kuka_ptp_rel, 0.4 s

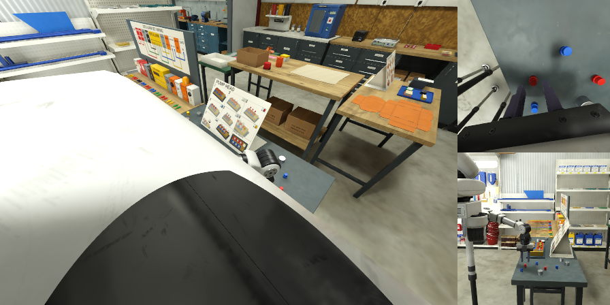R joints -107 99 97 138 90 78 59, 492 202 55, 0 1 -100, 100 1 0, 34. Torso joints 667. Base. Head 48 46. Camera 224 60 611, 47 52 -72, 75 -67 0

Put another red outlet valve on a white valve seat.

PTP_REL {A1 -0.01, A2 -1.27, A3 1.49, A4 0.09, A5 2.01, A6 -0.05, A7 -0.26}
